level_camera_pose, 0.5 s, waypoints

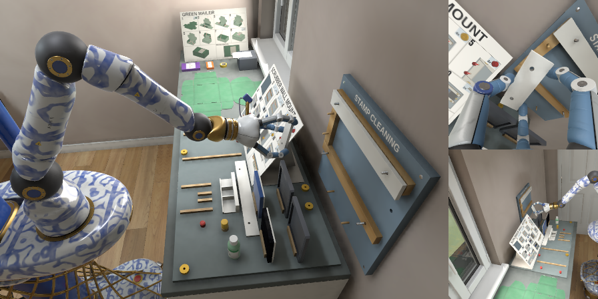R 149 510 622, 95 26 17, 24 -23 -94, 68, tips 0 -25 151, 44 25 147, -44 25 146. Base. Camera 801, -3 67 74, 100 4 0
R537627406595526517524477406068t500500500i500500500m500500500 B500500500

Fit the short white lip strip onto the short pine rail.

R556623406599502516516498401053t500510497i499493500m500494500
